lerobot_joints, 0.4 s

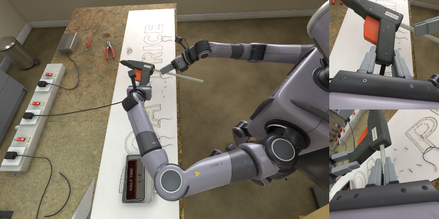R joints 66 -9 -57 66 -142 55 51, 583 175 158, 55 62 -56, 37 -78 -50, 10. L joints 94 65 -98 87 -58 41 -41, 583 305 161, 54 -57 -62, -73 -68 -1, 38. Torso joints 368. Camera 172 523 779, 36 -29 -89, -70 -72 -5
{"right_j1.pos": 65.9, "right_j2.pos": -9.5, "right_j3.pos": -56.7, "right_j4.pos": 65.7, "right_j5.pos": -141.6, "right_j6.pos": 55.5, "right_j7.pos": 51.0, "right_grip.pos": 10, "left_j1.pos": 94.5, "left_j2.pos": 64.7, "left_j3.pos": -97.6, "left_j4.pos": 86.5, "left_j5.pos": -57.5, "left_j6.pos": 41.4, "left_j7.pos": -40.7, "left_grip.pos": 40, "t1.pos": 367.6}

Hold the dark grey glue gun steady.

{"right_j1.pos": 68.1, "right_j2.pos": -10.9, "right_j3.pos": -57.7, "right_j4.pos": 60.7, "right_j5.pos": -139.9, "right_j6.pos": 52.9, "right_j7.pos": 50.2, "right_grip.pos": 0, "left_j1.pos": 93.9, "left_j2.pos": 64.8, "left_j3.pos": -96.9, "left_j4.pos": 86.5, "left_j5.pos": -56.0, "left_j6.pos": 42.3, "left_j7.pos": -42.9, "left_grip.pos": 0, "t1.pos": 367.4}
